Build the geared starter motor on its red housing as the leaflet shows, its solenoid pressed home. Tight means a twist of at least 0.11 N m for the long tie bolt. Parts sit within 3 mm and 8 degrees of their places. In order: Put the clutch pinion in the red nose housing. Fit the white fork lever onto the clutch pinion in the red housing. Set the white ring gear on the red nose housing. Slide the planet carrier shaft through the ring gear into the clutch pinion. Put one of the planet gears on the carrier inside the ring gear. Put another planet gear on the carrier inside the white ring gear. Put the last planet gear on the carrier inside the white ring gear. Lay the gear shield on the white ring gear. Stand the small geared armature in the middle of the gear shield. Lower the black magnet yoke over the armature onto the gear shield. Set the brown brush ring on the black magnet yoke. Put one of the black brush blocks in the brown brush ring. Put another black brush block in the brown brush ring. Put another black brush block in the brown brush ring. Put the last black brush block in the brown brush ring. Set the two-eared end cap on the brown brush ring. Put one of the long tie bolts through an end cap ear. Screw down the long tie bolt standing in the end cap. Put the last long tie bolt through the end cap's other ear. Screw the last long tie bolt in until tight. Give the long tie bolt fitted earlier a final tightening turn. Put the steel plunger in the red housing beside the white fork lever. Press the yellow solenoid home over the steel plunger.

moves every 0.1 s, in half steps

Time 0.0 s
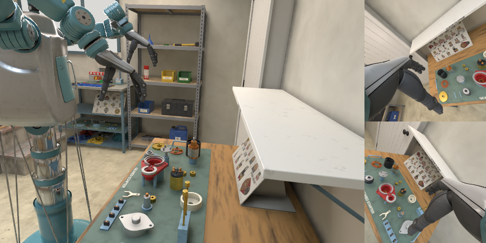C517 R455533421500600500597500524096t515488623i521606624m504606625e380442391 L456513510500600500403500476096t515512623i521394624m504394625e410475573

Lm500501500
L497500508500504500500t500494501i500506501m500506500
L490498521500510500500t500489501i500511501m500512500
L482498542500518500500t500488501i500512501m500512500
L472498563500526500500t500487500i500512500m500512500
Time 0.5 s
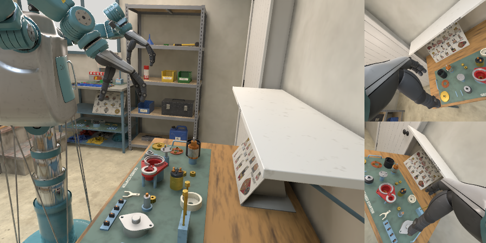C517 R455533421500600500597500524096t515488623i521606624m504606625e380442391 L453513516500600500401500486079t515500624i521407626m504406625e409476580

L465498579500534500500t500488500i500511500m500512500
L462496587500538500500t500488500i500511500m500512500
L462496590499538501500i500504500m500503500e443514614
L461498589500538503500t501474497i500515499m500508499
L462496587501538501500t500498500i500502500m500503500
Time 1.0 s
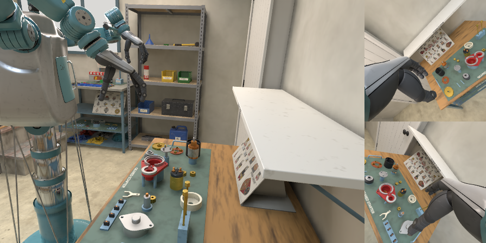C517 R455533421500600500597500524096t515488623i521606624m504606625e380442391 L443512538500600500402500520041t516477624i521424625m504419625e397480609

L462496587501540501500t501483497i500513498m500509499
L463496586500538500500t499511501i500495500m500499500
L463496583500536500500
L471498567501530501500
L480498548501522501500
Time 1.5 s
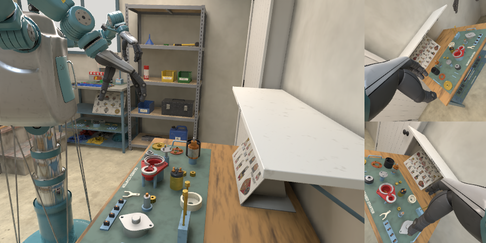C517 R455533421500600500597500524096t515488623i521606624m504606625e380442391 L434511559501600500413500549051t515486625i521420625m504420625e376486628

L490500527501512501500
hold
L499500501
hold
hold
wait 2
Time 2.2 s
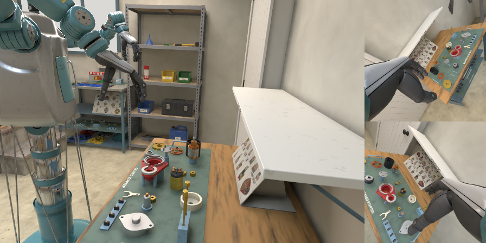C517 R455533421500600500597500524096t515488623i521606624m504606625e380442391 L433511561500600500414500552052t515487625i521420625m504420625e373487630

R501502499501502499500e496510490
R504502496504502499500e493522479
R506504494506502500500e491534470
R507506496507504499500e489544466
R510508502507504499500e489556460
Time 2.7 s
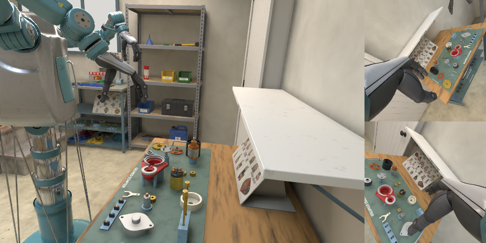C517 R457535420501600504598498521096t515488623i521606624m504606625e378448386 L433511561500600500414500552052t515487625i521420625m504420625e373487630

R511510506510502499500e492568457
R514514514511500500500e499582456
R515516524513498502500e508590462
R518518538513494502500e516596468
R520516553511488503500e530604476
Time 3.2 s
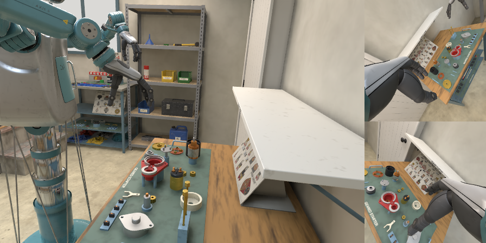C517 R461538427500599515597497523096t515488623i521606624m504606625e378470375 L433511561500600500414500552052t515487625i521420625m504420625e373487630

R523510567511484503500e545606489
R522504580511480503500e557600501
R521496591508476503500e569596514
R518488602504470501500e579586529
R514480609501468499500e587570544
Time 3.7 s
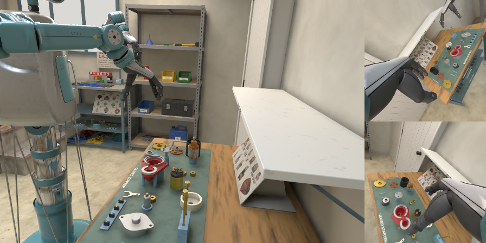C517 R466538451493597521590497544096t515488623i521606624m504606625e394496377 L433511561500600501414500552052t515487625i521420625m504420625e373487630

R508470612500466497500e587554552
R504462610496464496500e590542563
R497456606493462493500e585524568
R493454599492464491500e580510570
R487454590489466491500e570498566
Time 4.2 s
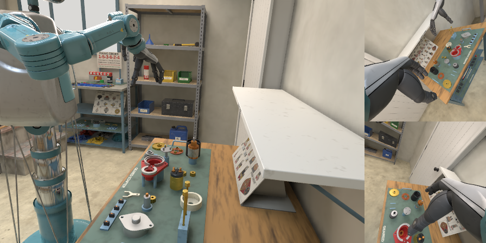C517 R466527478492599513571496571096t515488623i521606624m504606625e417505393 L433511561500600501414500552052t515487625i521420625m504420625e373487630

R485456579489470491500
R482458568487474490500
R482464553489478491500
R485472542492482491500
R488480531493486493500
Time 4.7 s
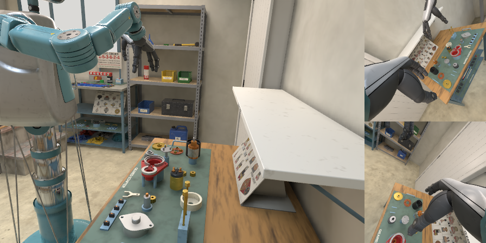C517 R462518493499600502554499584096t515488623i521606624m504606625e429501409 L433511561500600501414500552052t515487625i521420625m504420625e373487630

R491486520496492496500
R497492508499496499500
R499498501
hold
hold
hold
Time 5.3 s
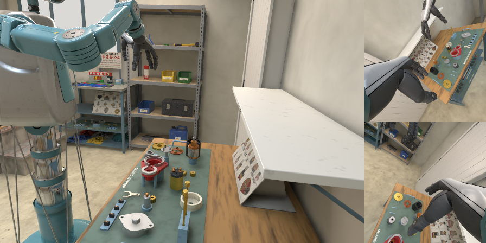C517 R461516494500600500552500586096t515488623i521606624m504606625e431500411 L433511561500600500414500552052t515487625i521420625m504420625e373487630

R500504500 L500504500
R500512500e503516503 L501512501e503518500
R500522500e506532506 L501522501e507536499
R501534501e507546507 L503532500e510550499
R503542500e507552507 L501540499e513558499
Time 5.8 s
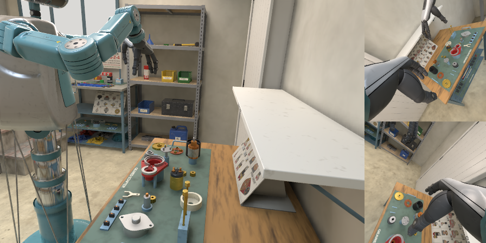C517 R461522495500600500552500586096t515488623i521606624m504606625e432506412 L433517561500600500414500552052t515487625i521420625m504420625e374493630

R500552500e507558504 L500552500e511566500
R500558500e506562503 L500558500499500501500e510570502
R501558501e506560503 L501558501e507566502
R501550501e506554503 L500552500e508558500
R500542500499500501500e508546503 L500542500e508550500
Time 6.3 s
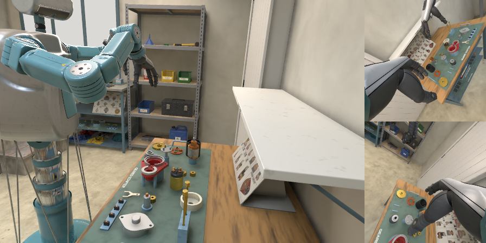C517 R461536495500600500552500586096t515488623i521606624m504606625e433522412 L433531561499600500414500552052t515487625i521420625m504420625e377510630

R500540500e508546503 L500540500e510548502
R500540500e508546503 L500540500e510548502
R500542500e507548502 L500544500e510550502
R500542500e508546500 L500542500e510548502
R501542499e508548500 L500542500e513550502
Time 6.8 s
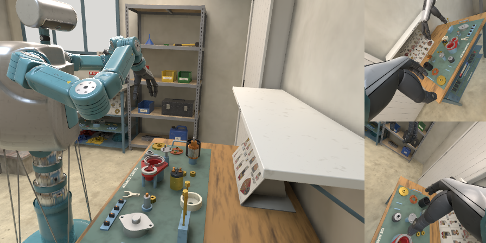C517 R461547495499600500552501586096t515488623i521606624m504606625e435534413 L433542561499600500414500552052t515487625i521420625m504420625e379523631

R501542499e508550500 L503542500e513550502
R500544500e508550500 L503544500e513550502
R499544501e510548502 L500542500e513550502
R500544500e510548502 L499544499e513552502
R500540500e510548502 L500542500e513548502
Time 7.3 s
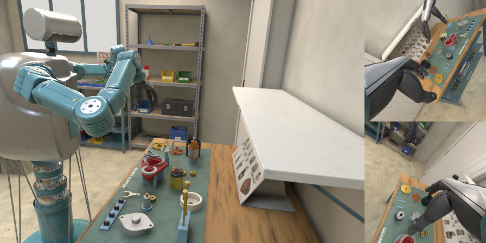C517 R461559494499600500552501586096t515488623i521606624m504606625e438547413 L434554561499600500414500552052t515487625i521420625m504420625e382537631

R500542500e510548502 L500542500e513548502
R500540500e510546502 L499538501e513546502
R500538500e511544500 L499538499e513546502
R500534500e513542502 L499536499e516546502
R500530500e514540503 L499530499e520544500
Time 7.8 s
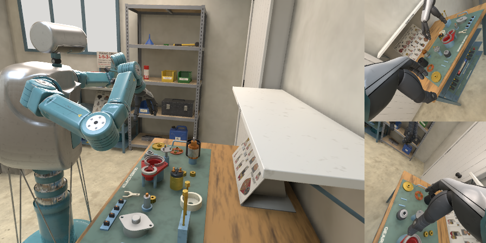C517 R461569494500600500552501586096t515488623i521606624m504606625e441559414 L433564561499600500414500552052t515487625i521420625m504420625e385549632

R497520500500500500500e513530504 L500520500501500499500e517532500
Re506516503 L499508501e510518499
R497500500501500499500 L497500500
hold
hold
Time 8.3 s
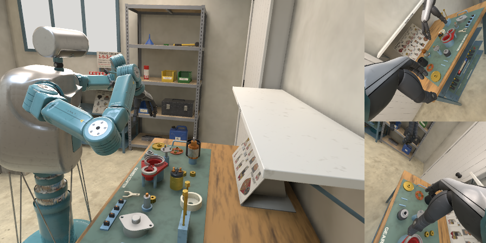C517 R461570494500600500552500585096t515488623i521606624m504606625e442563414 L433565561500600500414500552052t515487625i521420625m504420625e388553631

hold
hold
B501499497
L500502500 B504495487
B508488472
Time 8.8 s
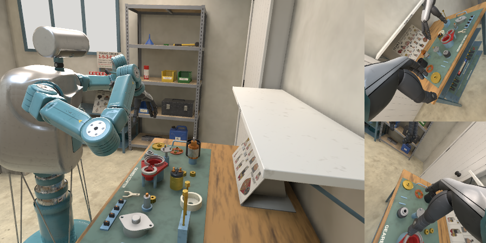C517 R462570491500600500554500584096t515488623i521606624m504606625e442563412 L436565558500600500416500554052t515487625i521420625m504420625e391554630

B512480456
B515474444
B518471435
B519470432
B518470433
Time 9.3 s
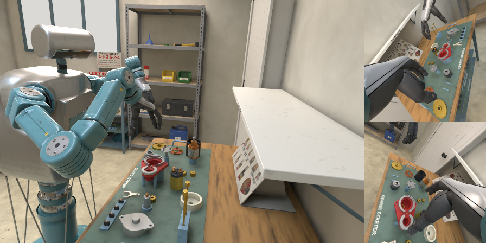C517 R468570451500600500572500570096t515488623i521606624m504606625e431563381 L457565522500600500430500571052t515487625i521420625m504420625e427554605

B516473439
B513478449
B510484463
B506491480
hold
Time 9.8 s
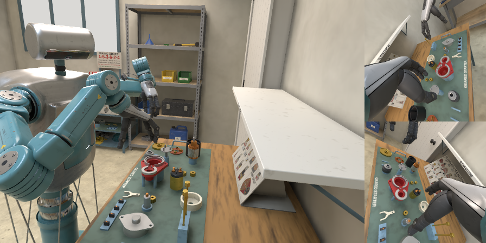C517 R466570425500600501581500559096t515488623i521606624m504606625e417563359 L466565497500600501441500581052t515487625i521420625m504420625e452554580

hold
hold
hold
hold
hold
hold
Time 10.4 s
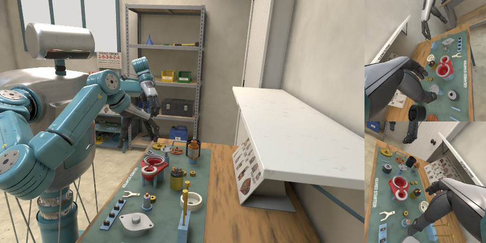C517 R466570426500600500581500559096t515488623i521606624m504606625e418563359 L466565498500600500441500581052t515487625i521420625m504420625e451554581

L500512500500506500500
L500528500500512500500
L500548500500522500500
L501562499500530500500
L501572499500534500500
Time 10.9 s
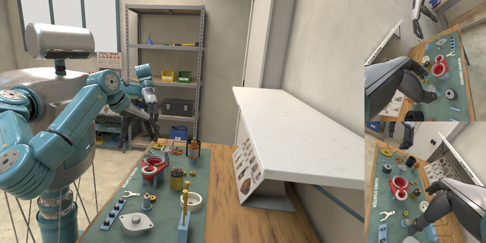C517 R466570426500600500581500559096t515488623i521606624m504606625e418563359 L466574498500600500454500589052t515487625i521420625m504420625e448559583

L501578499500536500500
L499580499500538500500
L500578497500538500500
L501576499500536500500
L501570499500532500500
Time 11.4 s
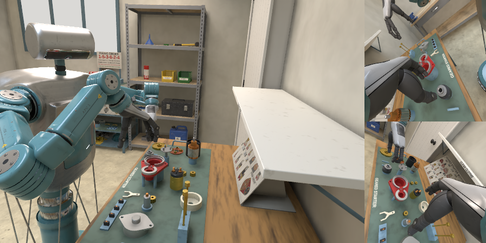C517 R466570426500600500581500559096t515488623i521606624m504606625e418563359 L466595497500600500485500599052t515487625i521420625m504420625e443570585

L500554500500526500500
L500536500500518500500
L500518500
hold
hold
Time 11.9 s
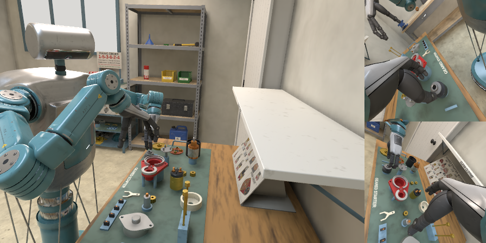C517 R466570426500600500581500559096t515488623i521606624m504606625e418563359 L466603497500600500499500600052t515487625i521420625m504420625e442573585

hold
hold
L500516500
L500534500499502499500
L501544501
L501542501
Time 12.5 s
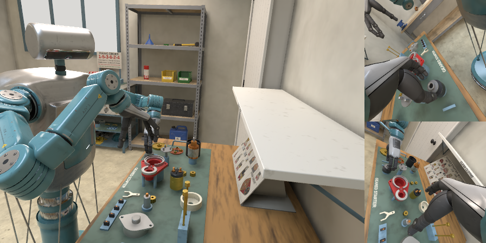C517 R466570426500600500581500559096t515488623i521606624m504606625e418563359 L466609497500600500500500600052t515487625i521420625m504420625e440575585

L501536501
L500526500
hold
hold
L500500500
Lt500493500i500505500m500504501
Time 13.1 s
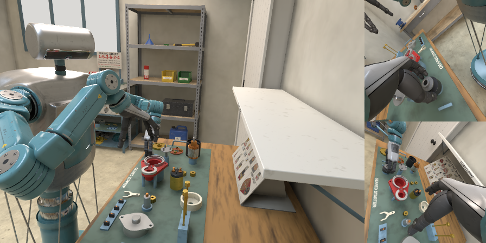C517 R466570426500600500581500559096t515488623i521606624m504606625e418563359 L466614497501600500500500600052t515487625i521420625m504420625e438577585

hold
Li500505500m500505500
Lt500495500i500505500m500506500
Lt500496500i500505500m500506500
Lt500496500i500505500m500505500
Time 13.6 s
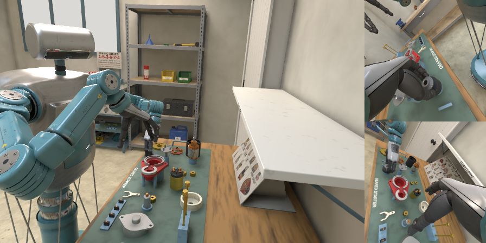C517 R466570426500600500581500559096t515488623i521606624m504606625e418563359 L466615498501600500500500600036t515478625i521428625m504428626e438577585

Lt500495500i500505500m500506500
Lt500500499i500505500m500506500
Li500499500m500506500
Lt501493498i500503499m500501499
Lt502481496i500509497m500503498
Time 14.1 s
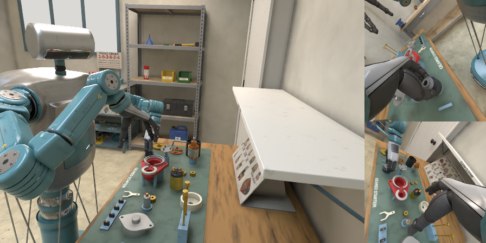C517 R466570426500600500581500559096t515488623i521606624m504606625e418563359 L466615497501600500500500600031t515478624i521431625m504434626e438577585

Lt502474493i499515496m500505497
Lm500507497
Li499515496
hold
Lt502478493m501508497
